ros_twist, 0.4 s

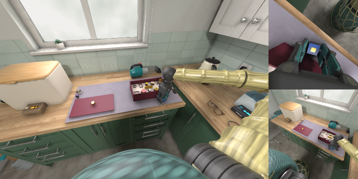R 508 -405 41, 0 0 -100, -21 98 0, 43. Base. Head -20 42. Camera 129 -30 582, 69 -26 -67, -35 -94 0

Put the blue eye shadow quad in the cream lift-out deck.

twist: {linear: {x: -0.002, y: 0.000, z: -0.001}, angular: {x: 0.00, y: 0.00, z: 0.00}}
gripper: {position: 0.026}
cmd_vel: {linear: {x: 0.000, y: 0.000}, angular: {z: 0.000}}
head: {pan: 0.00, tilt: 0.00}
